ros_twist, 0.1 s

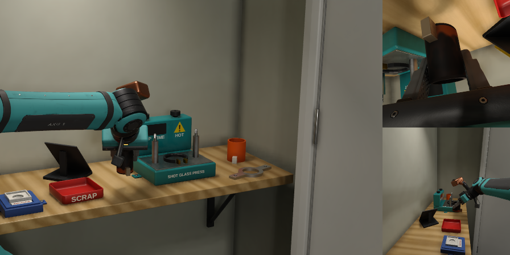R 399 -32 92, 64 31 -70, -44 90 0, 43. Camera -1045 -707 573, 92 31 -25, 33 -94 2

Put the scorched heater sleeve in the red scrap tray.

twist: {linear: {x: -0.114, y: 0.139, z: -0.023}, angular: {x: -0.02, y: 0.00, z: -0.10}}
gripper: {position: 0.040}
